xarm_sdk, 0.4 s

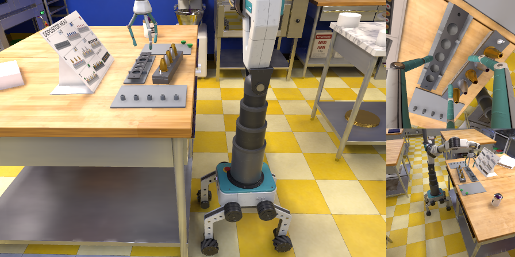R 490 -310 1028, -1 -1 -100, -99 13 1, 104, tips 0 -58 200, 50 29 200, -50 29 200. Base. Camera 306 1061 1438, -2 -83 -56, -100 4 -2
arm.set_servo_cartesian([489.6, -309.8, 1027.6, 179.3, -0.4, -97.4])
arm.set_gripper_position(503)
arm.move_thumb(0.0, -58.4, 199.7)
arm.move_index(50.4, 29.4, 199.8)
arm.move_middle(-50.1, 28.7, 199.6)
base.move(0.0, 0.0, 0.0)

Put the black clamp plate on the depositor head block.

arm.set_servo_cartesian([523.3, -301.8, 954.0, 179.7, 0.1, -94.4])
arm.set_gripper_position(506)
arm.move_thumb(0.0, -58.7, 199.7)
arm.move_index(50.7, 29.7, 199.7)
arm.move_middle(-49.8, 28.9, 199.5)
base.move(0.1, -0.2, 0.0)
